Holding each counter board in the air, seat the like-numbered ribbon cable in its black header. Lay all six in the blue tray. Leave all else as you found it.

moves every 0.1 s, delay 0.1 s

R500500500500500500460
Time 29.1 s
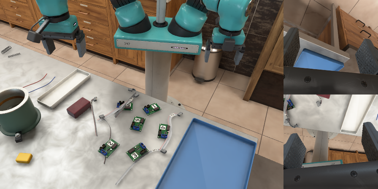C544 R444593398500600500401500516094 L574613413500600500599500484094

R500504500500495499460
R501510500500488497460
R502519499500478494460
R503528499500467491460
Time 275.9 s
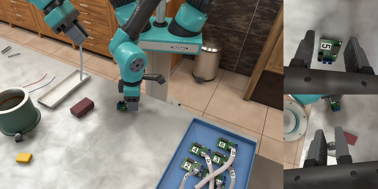C544 R458584402558581487487494401016 L494647391500600500495500400050

L500509499
L500506500500500500476
hold
hold
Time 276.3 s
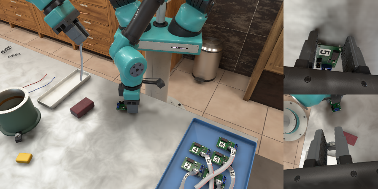C544 R458584402558581487487494401016 L494650391500600500495500400039

hold
hold
L500496500
L500490500500499500500
L500480500501495501500
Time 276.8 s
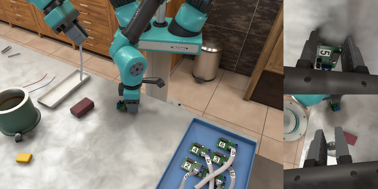C544 R458584402558581487487494401016 L494648391500600500496500400039

L500471499501490502500
L499468498501479504500
L499471497503467507500
L499476497505459509500
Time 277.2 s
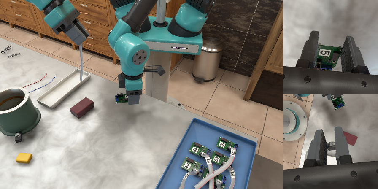C544 R458584402558580487487494401016 L494635390493600502527503404039

L499479496507454510500
L499481496509453510500
L500481496510454509500
L500481495513453509500
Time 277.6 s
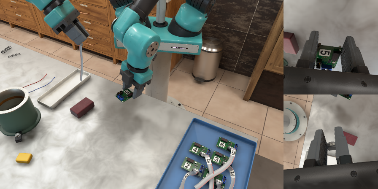C544 R458584402558581487487494401016 L494626388477597503582521446039

L500482495515455510500
L500482495516456509500
L501481494518456509500
L501482493520457509500
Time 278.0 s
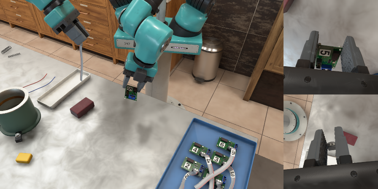C544 R458584402558581487487494401016 L494618386460592504591538516039

L501482493523457509500
L500482493525459508500
R501500500 L501482492526460508500
R509499499 L501481491527460508500
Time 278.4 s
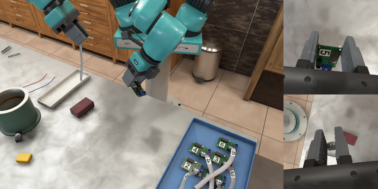C544 R458584402558581487487494401016 L494610382446584506554529579039

R521499498499501500500 L502481492529461508500
R536499496 L502483492531463508500
R550499495498501499500 L502483491533464508500
R559500493498501498500 L502482491534466508500
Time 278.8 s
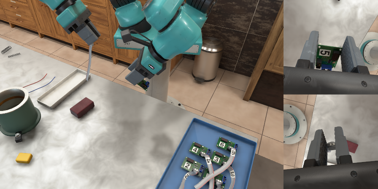C544 R473584400558580486486492401016 L495603379432573507499489599039

R561499492498502498500 L502481491535467508500
R561500490498502499500 L503483490537468508500
R558502488498501499500 L503482490538470507500
R549504486498501498500 L504484490538473507500
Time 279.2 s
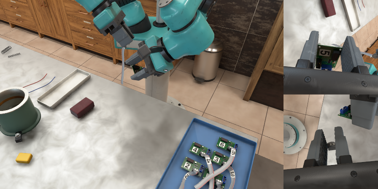C544 R499584396559579482484490402016 L496595374421560508460438567039

R538505486 L502485491536476507500
R524505488499501499500 L502489492528483505500
R511504493 L502493495517490503500
R504501497 L500497498508495502500
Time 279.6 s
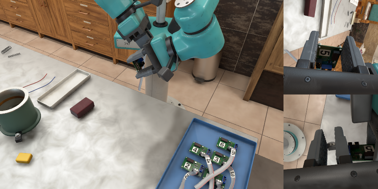C544 R511587391560578480482489402016 L497590371414550508453415523039

R501500499499500500500
L500500500
hold
hold
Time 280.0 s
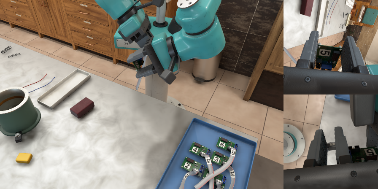C544 R511587391560577480482488402016 L497590371413549508453414521039

hold
hold
hold
hold
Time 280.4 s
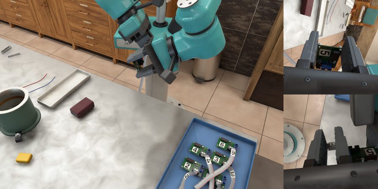C544 R511587391560577480482488402016 L497590371413549508453414521039

hold
hold
hold
hold
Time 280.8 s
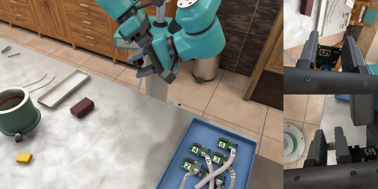C544 R511587391560577480482488402016 L497590371413549508453414521039

hold
hold
hold
hold
R500500497500500501500
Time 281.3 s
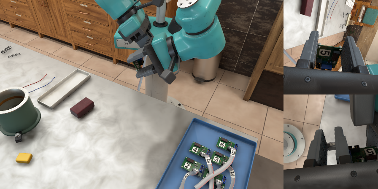C544 R511587391560577480482488402016 L497590371413549508453414521039

R499501493501500502500
R498501488501501503500
R498502485500501505500
R498502486500501504500
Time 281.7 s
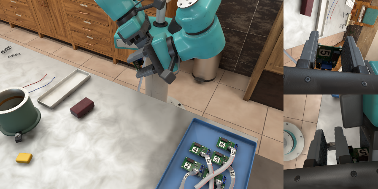C544 R510587386556581480482488402016 L497590371413549508453414521039

R497502488500501503500
R497501491
R499501495
hold
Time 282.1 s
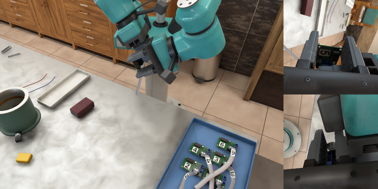C544 R510588382553582480482488402016 L497590371413549508453414521039

R500500500
hold
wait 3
R500501499
R500502499
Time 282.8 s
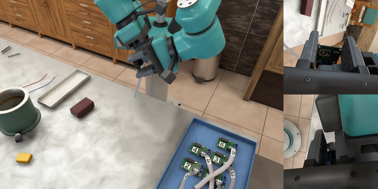C544 R510588382553582479482488402016 L497590371413549508453414521039

R499502499
R498502500
hold
R498501500
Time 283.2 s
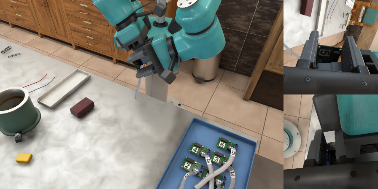C544 R509589382554582479482488402016 L497590371413549508453414521039

R498501500
R498501500
R498501500
hold
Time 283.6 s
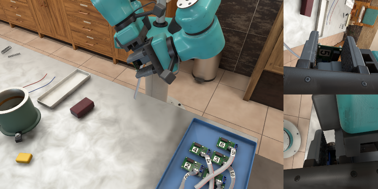C544 R508589382554582479482488402016 L497590371413549507453414521039

hold
R499501500501500500510
R499501500501500500505
R499500500500500500500
L500500501500500500500
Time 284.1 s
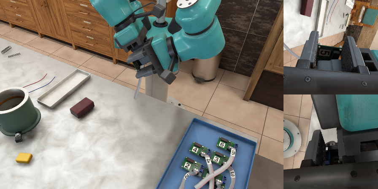C544 R508589382554582480482488402022 L497590371413549508453414521039

hold
R498496500
R496492502
R492483505501502500500
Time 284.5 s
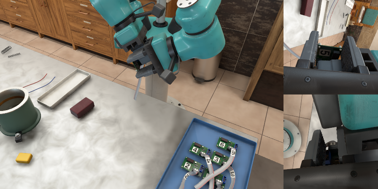C544 R508588382554582480482488402022 L497589371413549508453414520039

R488478508503505499515 L501500500
R488481510508515498500
R490488509514527496500 L500500500
R493494507518535494500
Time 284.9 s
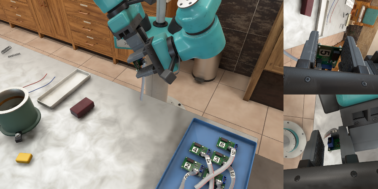C544 R503580386552582478465497406036 L497590371413549508453414521039

R493499505520540492500
R493502504521542491500
R493503502520543490500
R494505500519541491500
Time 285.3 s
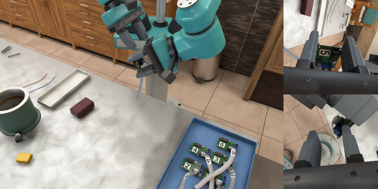C544 R500580388547584473420528447036 L497590371413549508453414521039

R496506498518540490500
R500509495514534491500
R503513492511526493500
R508519490507516496500
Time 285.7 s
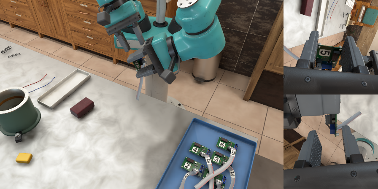C544 R499583387543585468411546504036 L497590371413549508453414521039

R511523489
R511520492500501500500
R507514495500500500471
R504507498
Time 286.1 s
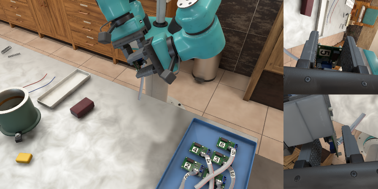C544 R503592383541585468413548515036 L497590371413549508453414521039

hold
R500500500
hold
hold
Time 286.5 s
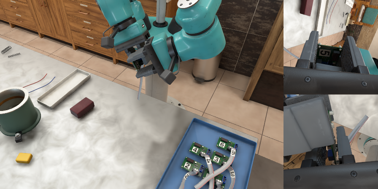C544 R504593382542585468413548515019 L497590371413549508453414521039

L500500500500499499500
hold
hold
hold
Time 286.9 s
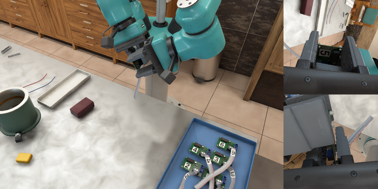C544 R504593382542585468414548514019 L497590371413549508453414520039

hold
hold
hold
hold
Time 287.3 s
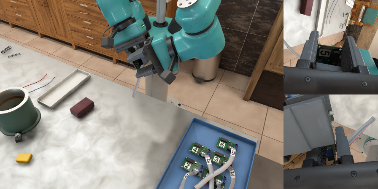C544 R504593382542585468414548514019 L497590371413549508453414520039

hold
hold
hold
hold
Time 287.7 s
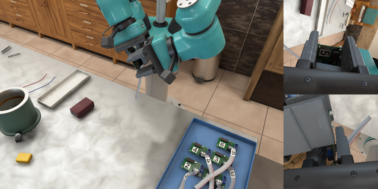C544 R504593382542585468414548514019 L497590371413549508453414520039

hold
hold
hold
hold
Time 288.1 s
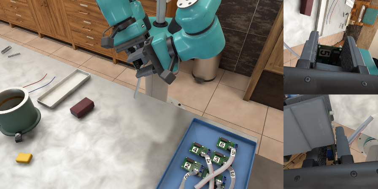C544 R504593382542585468414548514019 L497590371413549508453414520039

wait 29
R499500500500502500500
R499501500501503500500
R498501500501503500500
hold
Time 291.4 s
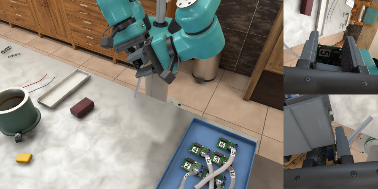C544 R504593382542585468414548516019 L497590371414550508453414521039

hold
hold
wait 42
R499500500500501500515
hold
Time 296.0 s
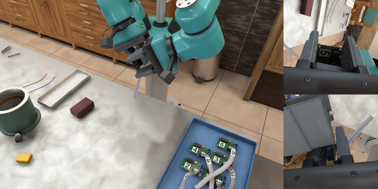C544 R503593382542585468414548517020 L497590371414550508453414521039

hold
hold
R500498500
R498495502
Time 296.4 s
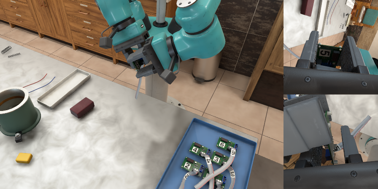C544 R503593382542585468414548517034 L497590371414550508452414520039

R493488505500499501500
R487480508
R478477511499499500500 L502500498497502499500
R467479513499499500500 L507500493491505497500
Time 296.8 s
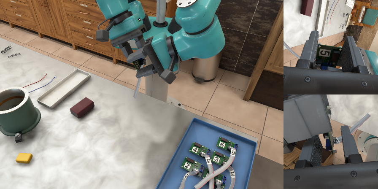C544 R499587385541585468414548516034 L497590371414550508452415521039

R457486512 L513501486482509493500
R449493511 L521502477471515488500
R447499510 L527504471464521485500
R451500508 L531506468462525483500
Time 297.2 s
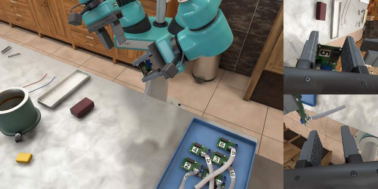C544 R479582390542585467414548515034 L505590363422563504450435557039

R458500507 L532507466463528481500
R470500505 L533508465464531479500
R483500503 L533509466467533478500
R493500501 L533509466470535476500
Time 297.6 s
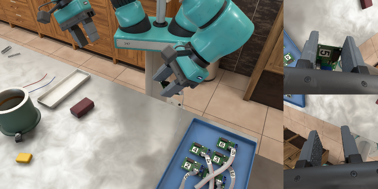C544 R463582393542585467414548515034 L519593348444582494475490596039

L532511468474536476500
L531514470478536476500
L526520475483531479500
L518528485489522485500
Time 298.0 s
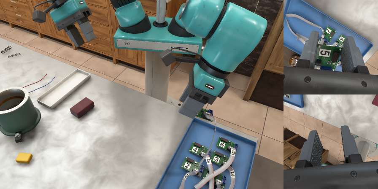C544 R462582393542585467414548515034 L532598335469594485531524592039

L513535496494513490500
L511539508500506494500
L511539519504501496500
L513537527507500496500
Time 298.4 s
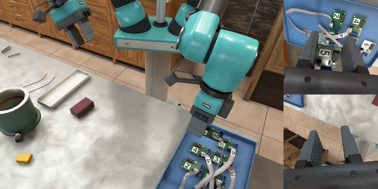C544 R462582393542585467414548515034 L538614335480597485550523584039

L514535531509500495500
L515536534511500494500
L514535532510500494500
L513536530507500495500
